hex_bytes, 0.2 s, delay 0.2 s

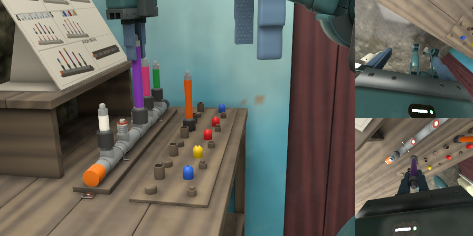R -92 111 838, 0 100 -1, 56 0 83, 19. L 77 43 407, 0 100 0, -2 0 100, 110. Base. Camera 365, -1 29 96, 100 4 0

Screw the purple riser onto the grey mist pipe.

8F394C7807EA80165DFFF800800800800800800000800800800
